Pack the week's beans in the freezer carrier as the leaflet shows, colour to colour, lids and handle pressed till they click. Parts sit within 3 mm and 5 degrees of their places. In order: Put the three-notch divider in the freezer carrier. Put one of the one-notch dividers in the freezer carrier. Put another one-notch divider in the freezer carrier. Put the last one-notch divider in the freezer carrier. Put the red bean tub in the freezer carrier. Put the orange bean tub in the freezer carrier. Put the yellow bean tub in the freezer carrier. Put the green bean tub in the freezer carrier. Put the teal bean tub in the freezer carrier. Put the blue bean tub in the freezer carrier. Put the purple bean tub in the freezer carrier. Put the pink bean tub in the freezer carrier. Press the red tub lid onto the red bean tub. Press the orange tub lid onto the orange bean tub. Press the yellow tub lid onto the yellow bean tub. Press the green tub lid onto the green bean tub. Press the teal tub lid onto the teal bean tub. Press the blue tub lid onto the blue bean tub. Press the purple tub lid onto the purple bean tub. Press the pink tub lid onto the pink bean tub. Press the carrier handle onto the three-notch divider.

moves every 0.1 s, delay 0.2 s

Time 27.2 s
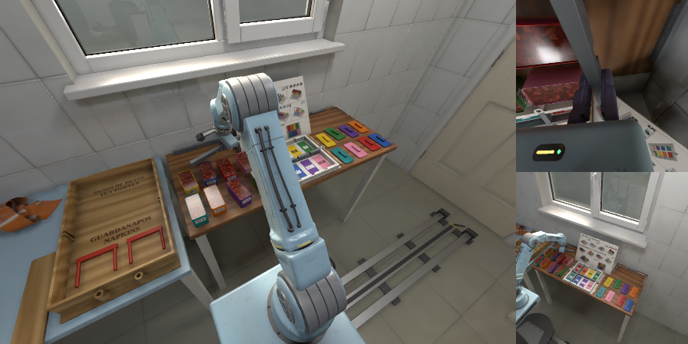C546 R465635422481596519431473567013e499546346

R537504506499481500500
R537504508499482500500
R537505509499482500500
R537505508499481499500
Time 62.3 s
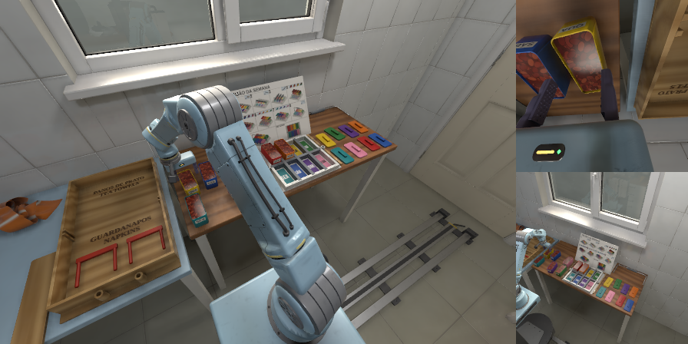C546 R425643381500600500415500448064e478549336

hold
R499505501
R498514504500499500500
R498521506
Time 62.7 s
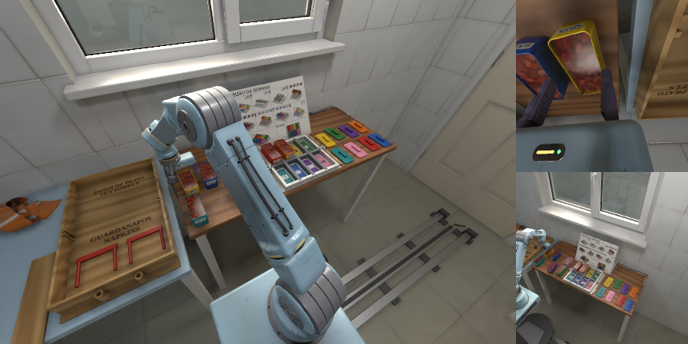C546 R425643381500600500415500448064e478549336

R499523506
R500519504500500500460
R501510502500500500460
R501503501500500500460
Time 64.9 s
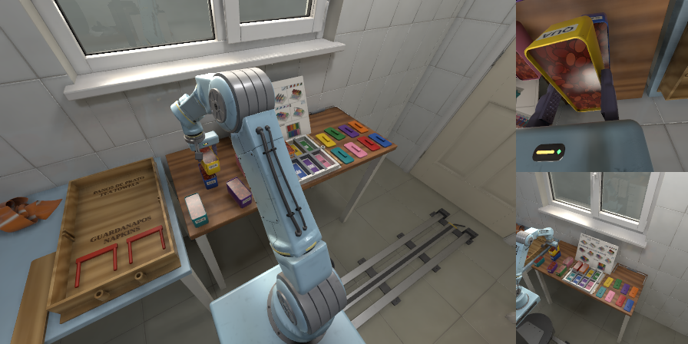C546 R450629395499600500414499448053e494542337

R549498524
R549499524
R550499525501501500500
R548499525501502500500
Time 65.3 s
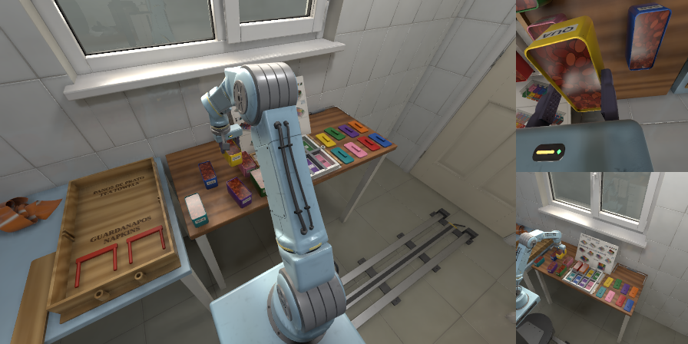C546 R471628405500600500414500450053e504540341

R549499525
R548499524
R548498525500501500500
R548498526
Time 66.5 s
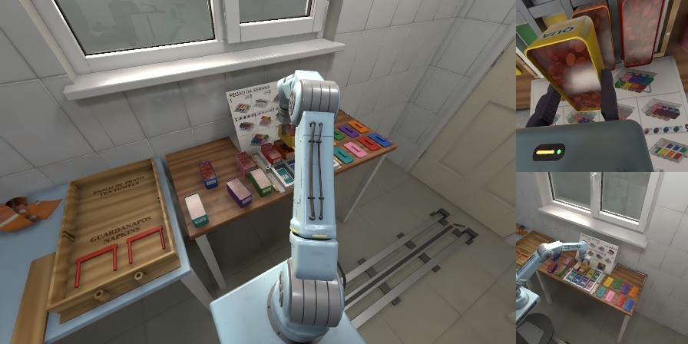C546 R534631437500600500411500454053e533554359

R511524505
R503514502
R501504501500500500500
hold
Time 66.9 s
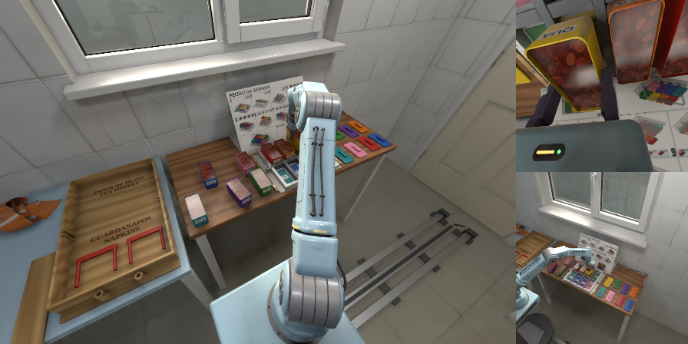C546 R543641442500600500411500454053e538564365

R499499499
hold
R499504499
R499508499500501500500
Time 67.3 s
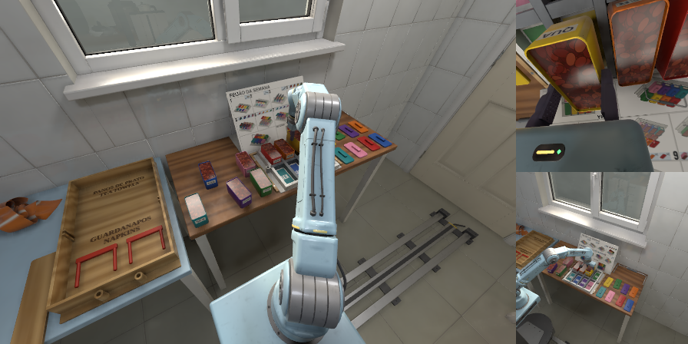C546 R543642442500600500411500454053e538564365

R499513500
R499516500500500500500
R500517500
R500515500
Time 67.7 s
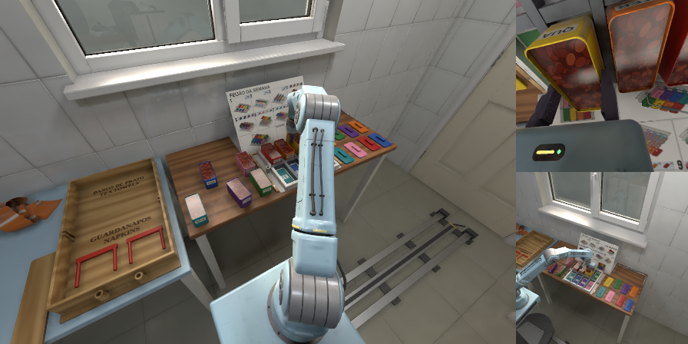C546 R542647442500600500411500455053e538566366

R500509499
R500503500
hold
hold
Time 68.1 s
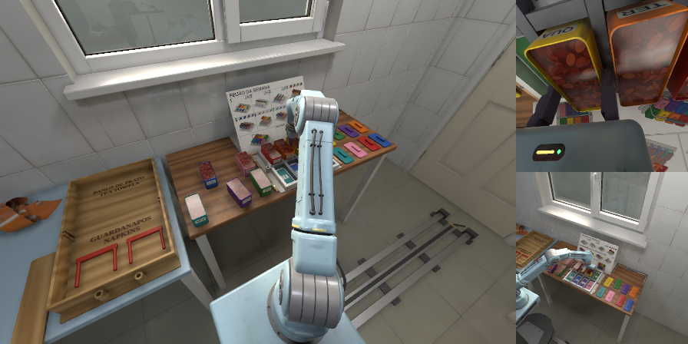C546 R542652442500600500411500455053e539568368

R500501500500500501510
R500501500500500501507
R501501500
hold
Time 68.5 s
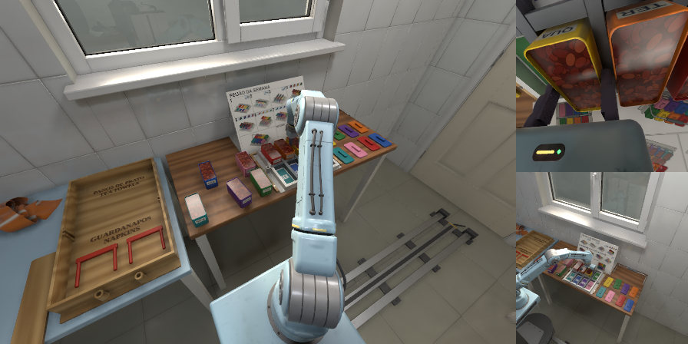C546 R542652442499600500411500455060e539568368

R500495499
R499484499
R495477494
R489478485
R481483475500500500504
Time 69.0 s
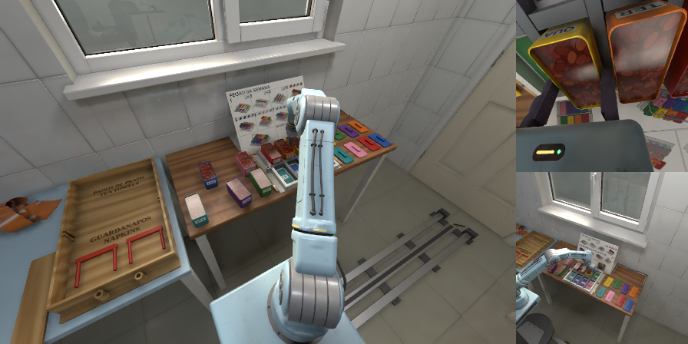C546 R542649441499600500411499455060e539567367

R475487467
R471491462
R471494460499501499500
R470496460e488474476
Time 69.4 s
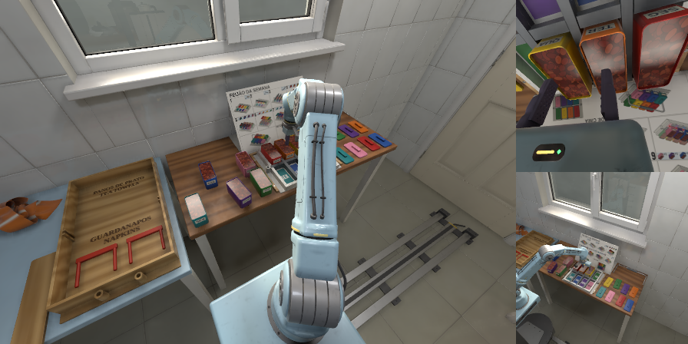C546 R535641432499600500411499455064e535554359

R471497461
R471497459500500500500
R471497459
R472498460
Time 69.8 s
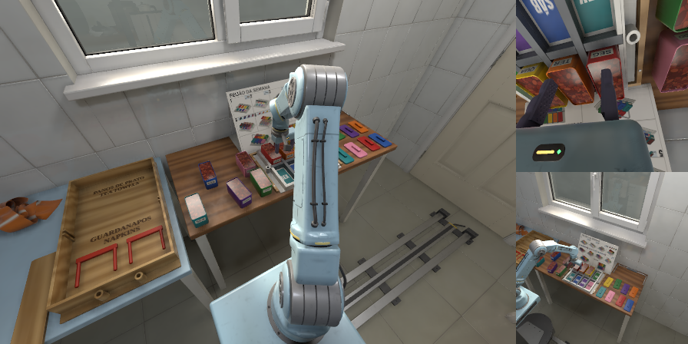C546 R522640414500600500410500456064e529543348

R471499459
R472500461500501500500
R475502465
R479506471
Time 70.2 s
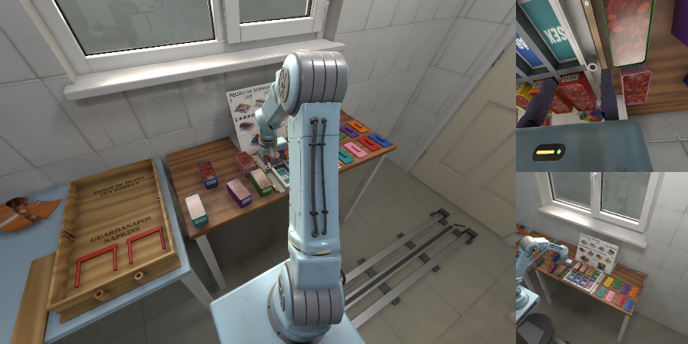C546 R509639396500600500410500456064e523534337

R486511480
R492511488
hold
R499501499
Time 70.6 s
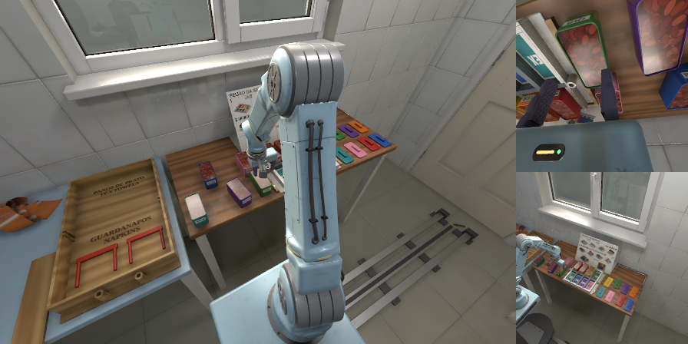C546 R500641384500600501410500457064e518531331

hold
hold
R498511503500499500500
R496522507
R497526507
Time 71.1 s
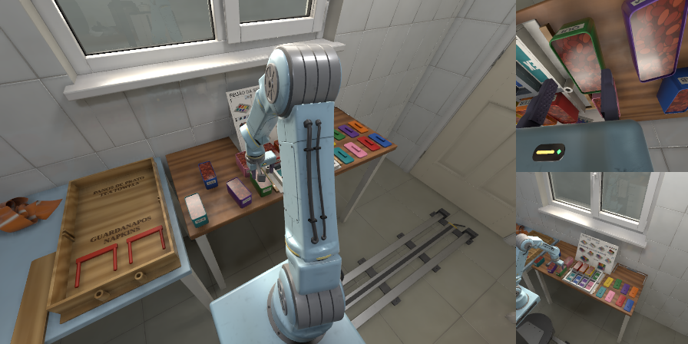C546 R499643383500600500410500457064e518531332

R500523504500499500460
R501515503500499500460
R502506502500500500460
R502501501500501500460
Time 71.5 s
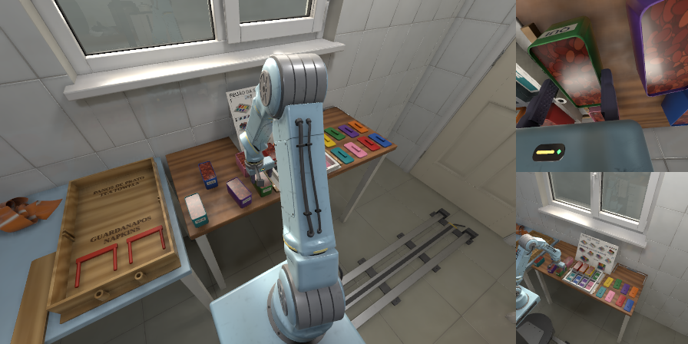C546 R498653385500600500411500455063e516537339

R501501500500500500490
R500500500500500500490
R500500500500500500490
hold
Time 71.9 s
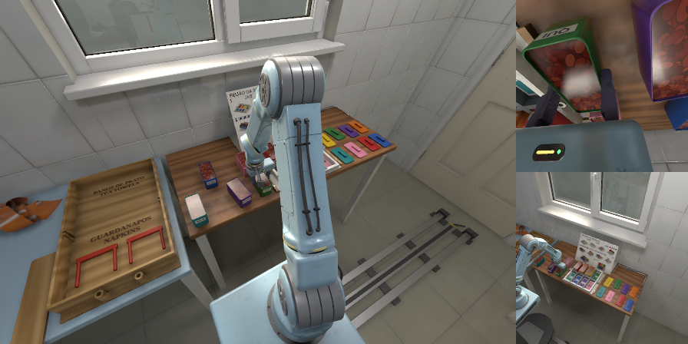C546 R499654386500600500410500455053e516538341

hold
R502484501
R505468503
R514458509
R521460517
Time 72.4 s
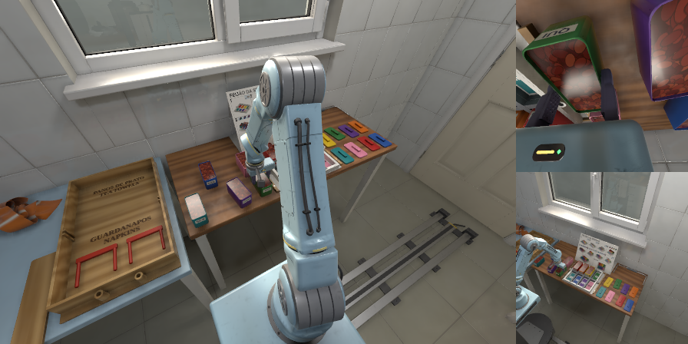C546 R499652385500600500410500456053e516536339

R530467527
R536477532
R538487536500499500500
R538491537
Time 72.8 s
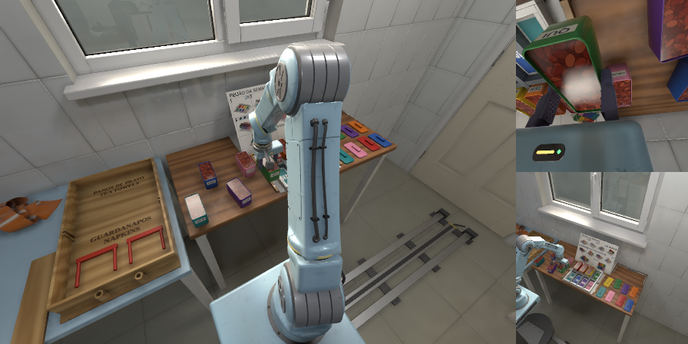C546 R508635393500600500410500455053e523532333

R538494539
R538495540
R537496541
R535497540
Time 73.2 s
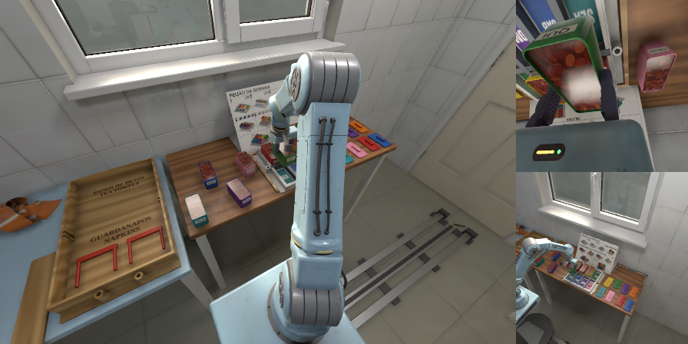C546 R524631408500600500411499455053e530536340

R535498542
R534499542
R533501543
R532505542
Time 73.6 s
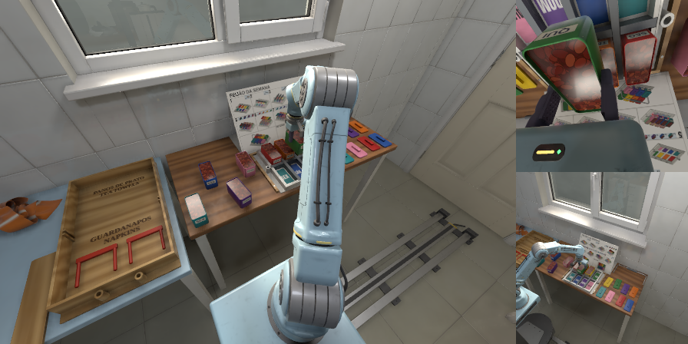C546 R540630426500600499411500455053e537547352

R529513538
R525520532501500500500
R515523521
R508523511
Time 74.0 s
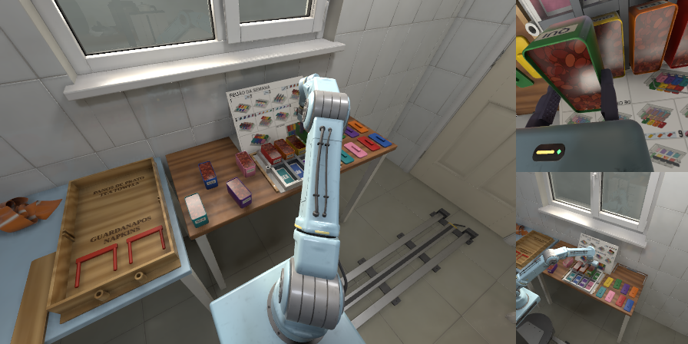C546 R554633444500600499411499455053e543566365

R502514504
hold
hold
hold
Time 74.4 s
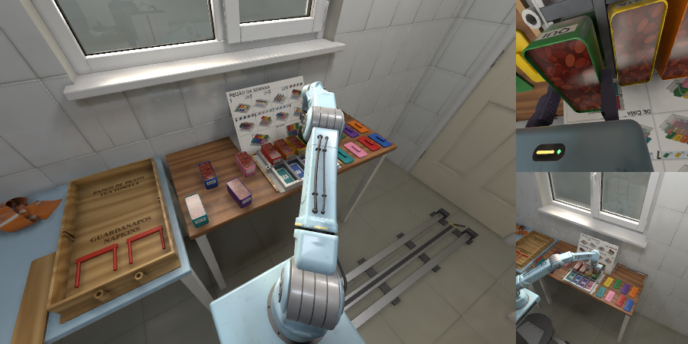C546 R558642450500600500411500454053e546577371

R499504500500499500500
R499510500
R499515500
R500516500500500500500
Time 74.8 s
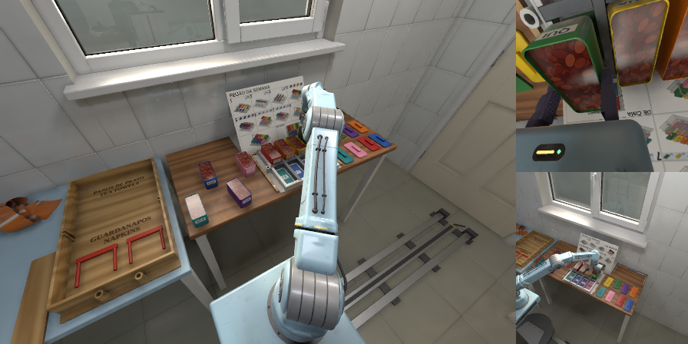C546 R558643450500600500411500454053e546577371

R500517500
R500516499
R500509499
hold
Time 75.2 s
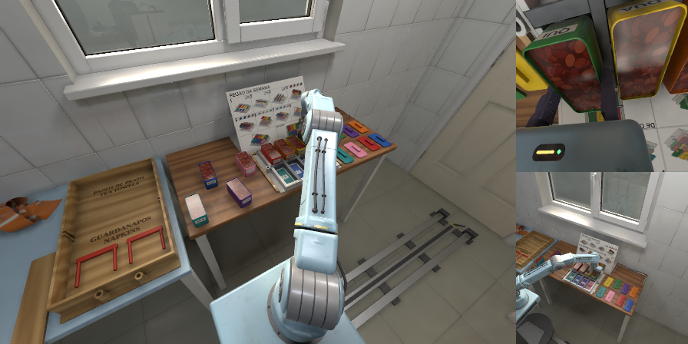C546 R558650450499600500411499453053e546580372

hold
R501501500500500501510
R501501500500500501507
hold
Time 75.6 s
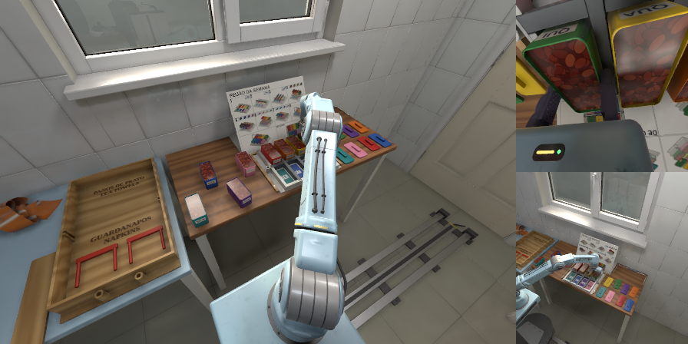C546 R558652450500600500411500454053e546581372

hold
R500494500
R499483499
R493475494
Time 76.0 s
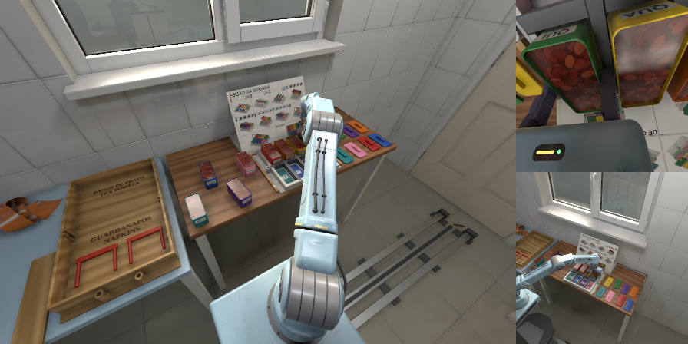C546 R558652450499600500411499454060e547581372

R485476486
R476481479500500500504
R468486472
R462490467
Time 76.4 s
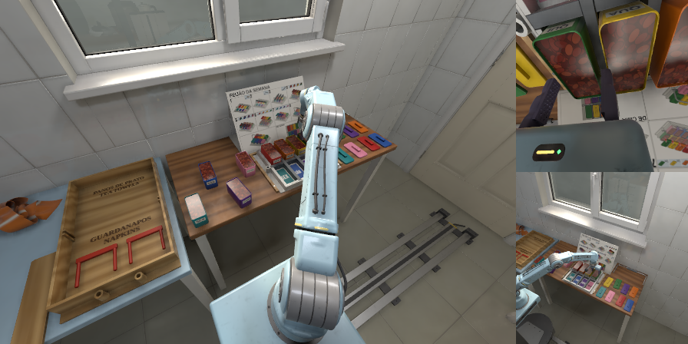C546 R555644447499600500411499454060e545573369

R461494466499500499500e484466478
R461497467
R462498467
R461499466
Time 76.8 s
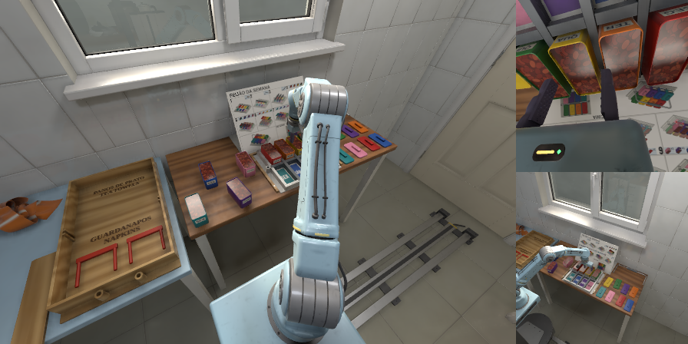C546 R539639433499600500411499454064e538556359

R460500466
R460500466
R462500467
R461500466
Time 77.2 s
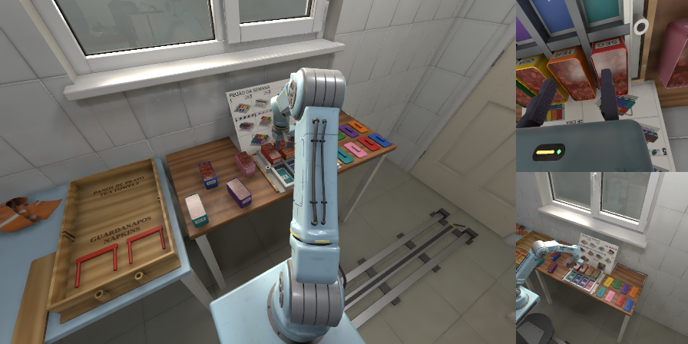C546 R522639419500600500411499454064e530545351

R460499466
R461499466500500500500
R461499466
R461499467
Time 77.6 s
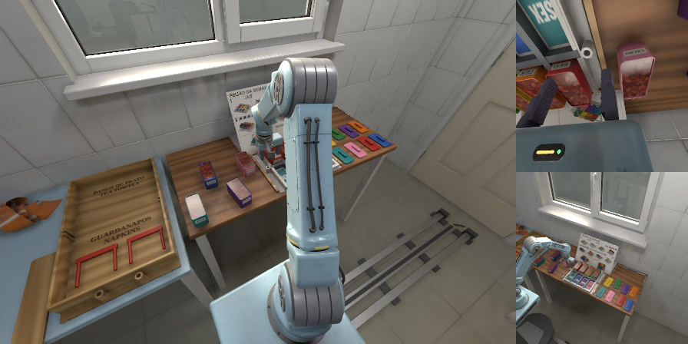C546 R505639404499600500411499454064e521538342

R461499467
R461498466
R462498466
R461498467
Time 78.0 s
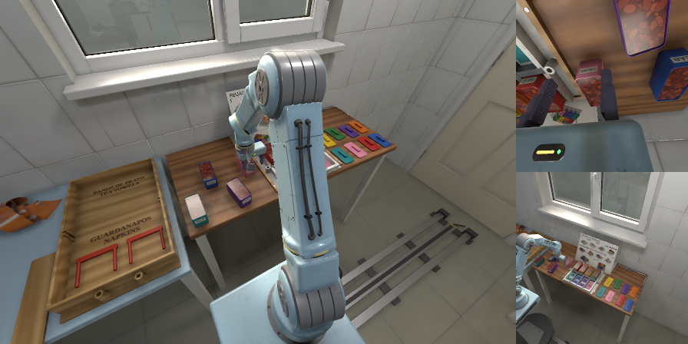C546 R488639389499600500411500454064e513534334

R460498466
R461498466
R461499466
R461500466500500499500
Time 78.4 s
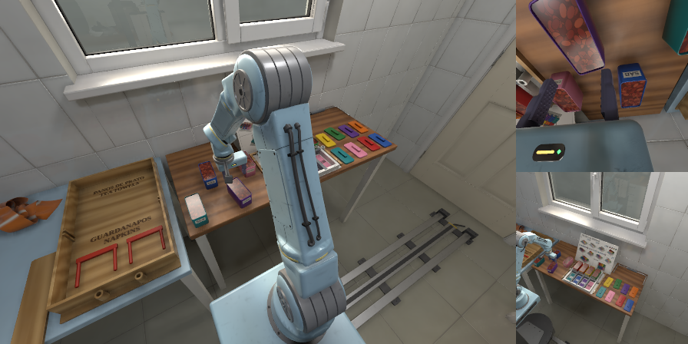C546 R471638375499600500411499454064e505531327

R461500466
R462502468
R464505470
R470509474
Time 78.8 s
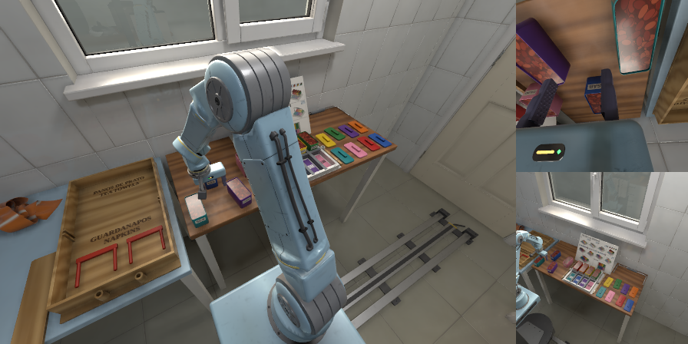C546 R454638360500600500411500454064e496530320

R480512482
R489511490
hold
R499501499
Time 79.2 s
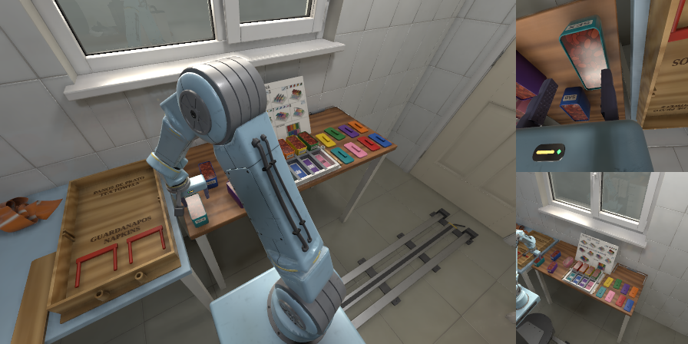C546 R441641349500600500411500454064e488532318

R500500500
hold
R499506503
R496517507
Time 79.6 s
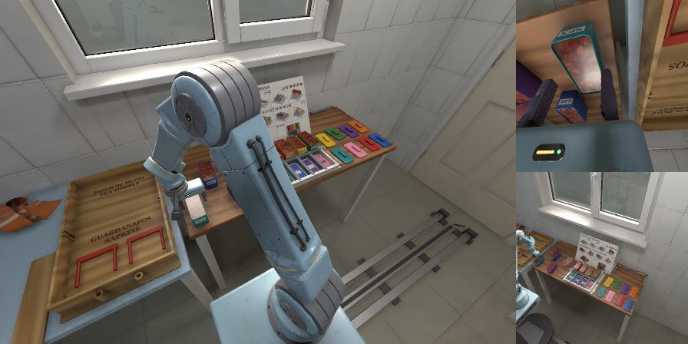C546 R439643348500600500411500454064e487533318

R496525509
R498526507
R500520504500500500460
R501510502500500500460
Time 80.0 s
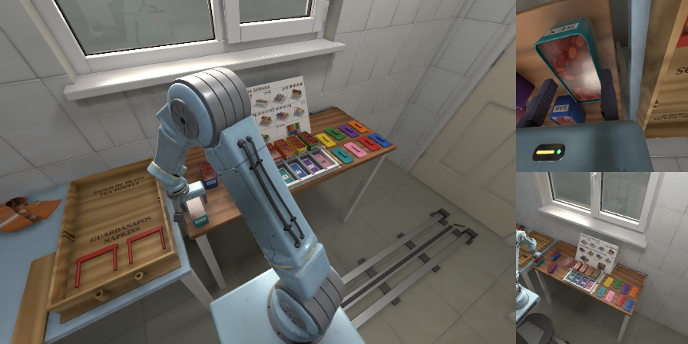C546 R438650351500600500411500454064e483537322

R502503501500500500460
R501500500
hold
R500500500500500500460
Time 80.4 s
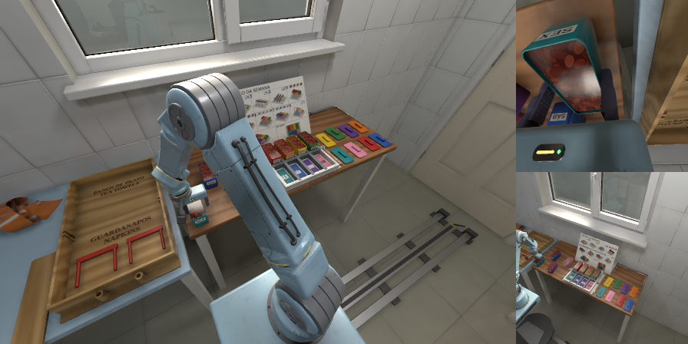C546 R439655352500600500411500454063e480540324

R500500500500500500490
R500500500500500500490
R500500500500500500490
hold
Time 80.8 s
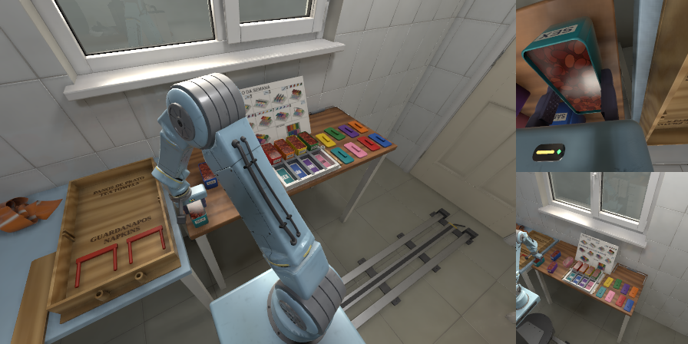C546 R439655352500600500411500454053e481540324

hold
R503486502
R509472505
R520466510
R529468516
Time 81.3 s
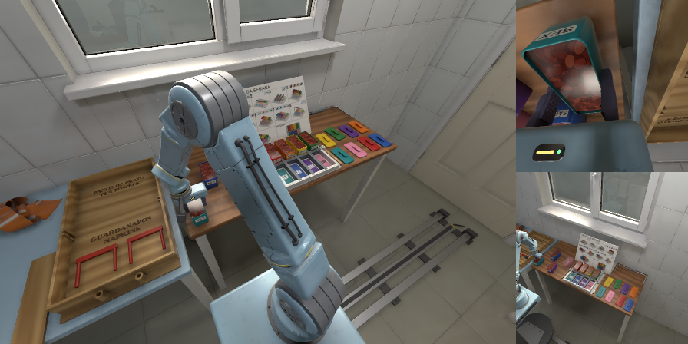C546 R440651352500600500411500454053e482539324

R536473521
R540480522
R543485523
R544488524501500500500
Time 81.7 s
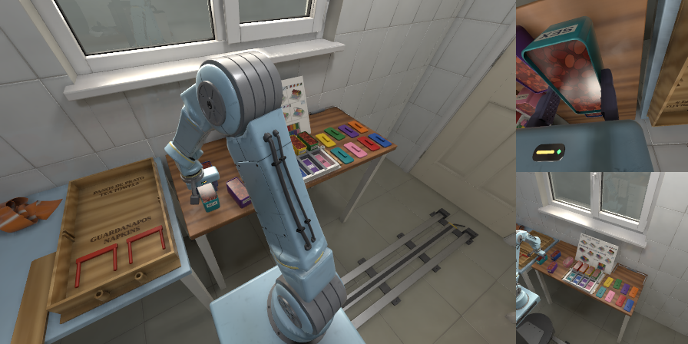C546 R453638359500600500411500454053e494531321

R544491524
R543493524
R543494523
R544495524
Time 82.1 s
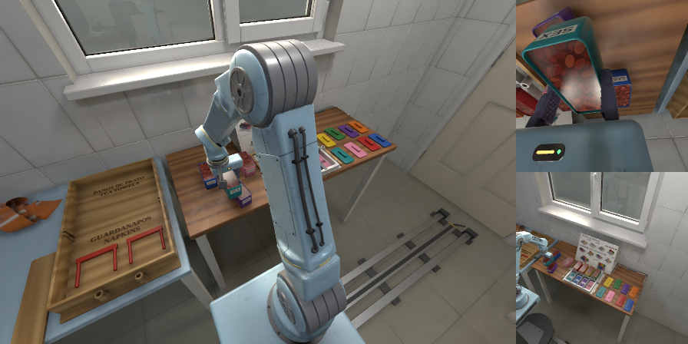C546 R472634370500600500411500454053e506528321

R544497524
R545499524e521503511
R544501523
R545503524
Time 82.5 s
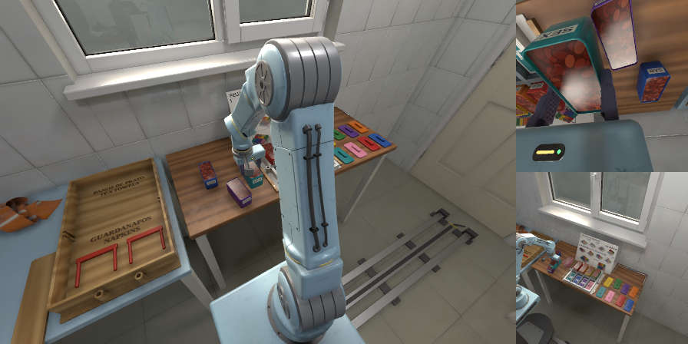C546 R491632380500600500411500454053e514527323

R544505524
R543506522
R541509521
R538512520
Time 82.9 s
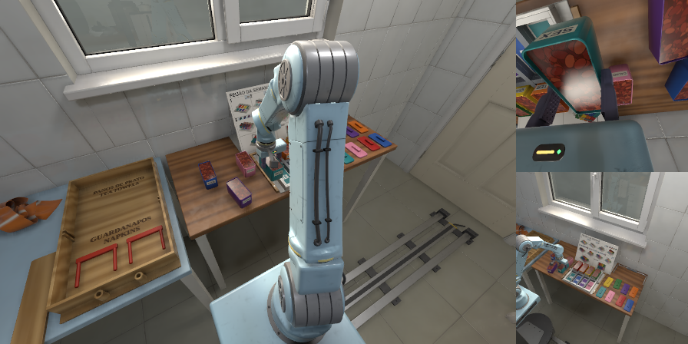C546 R511634390500600500411500454053e523529329

R528515515
R518515509
R508509503
R502503501
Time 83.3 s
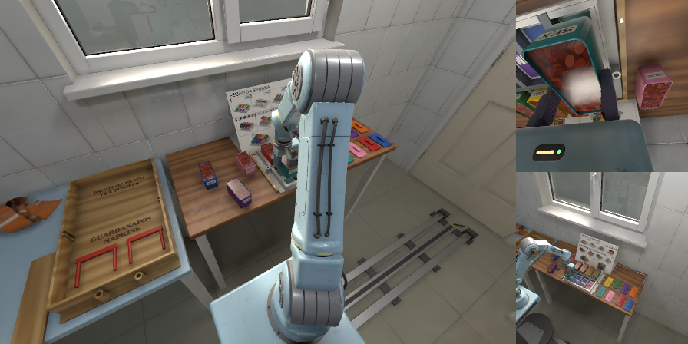C546 R525640397500600500411500454053e529534337

R499499500
hold
R500499500
R498504500
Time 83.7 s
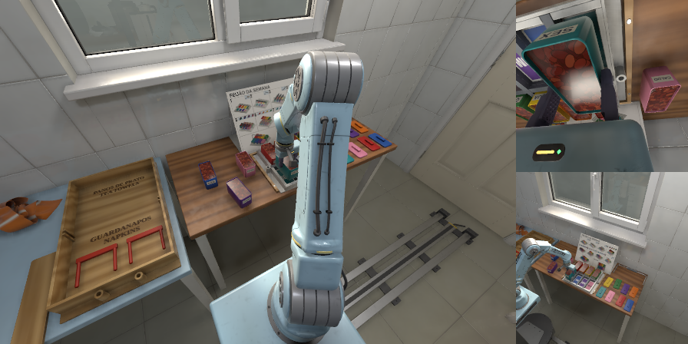C546 R526642398500600500411500454053e530535339

R497510500499501500500
R498514500
R500516500
R500517500
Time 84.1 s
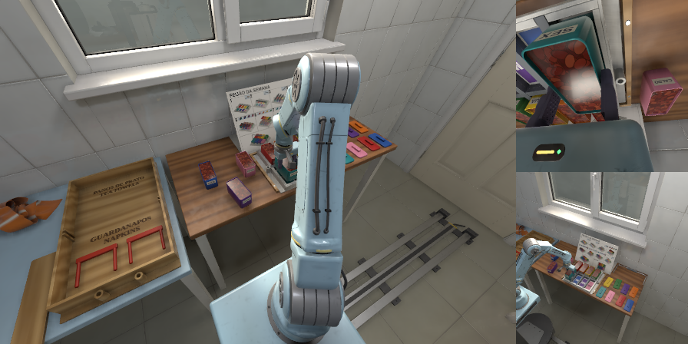C546 R525645398500600499411499455053e530536340

R500516500
R500510500
hold
hold
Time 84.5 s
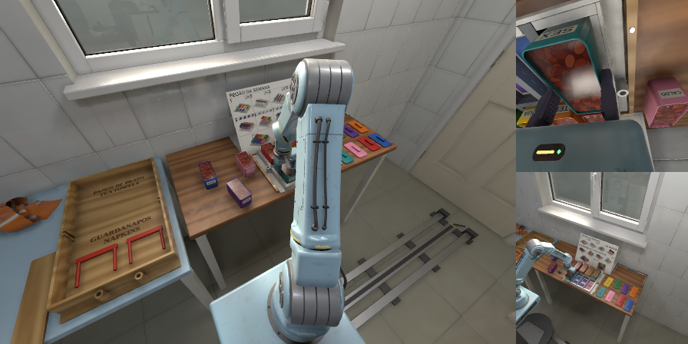C546 R525652398500600499411499455053e530540345

hold
R501500500500500500510
R500500500500500500507
R500499500
hold
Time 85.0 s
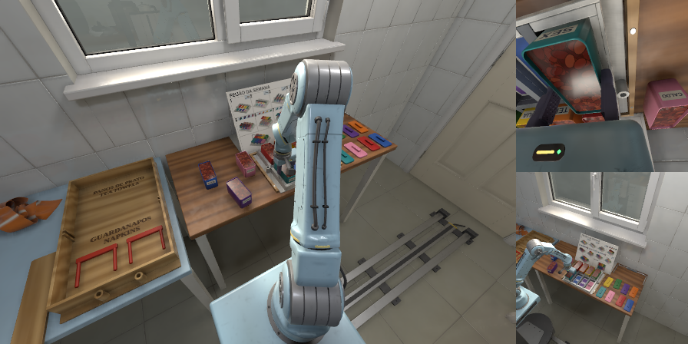C546 R525653398500600499411499455054e530540345

R499493499
R496481499
R486475497
R472477496500501500500
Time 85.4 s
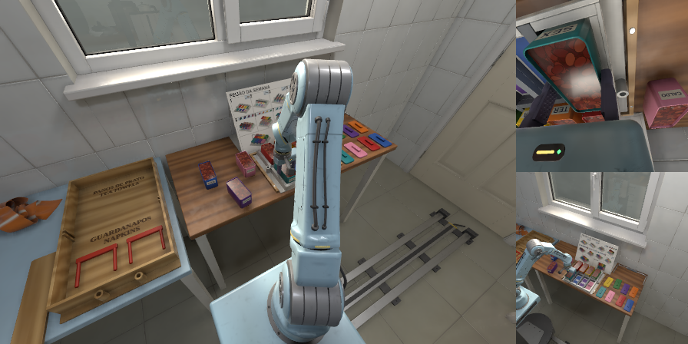C546 R525651398500600499411499455060e530540344

R459484494500501500504
R450490493500501500500
R447494493500501500500
R447497494500501500500
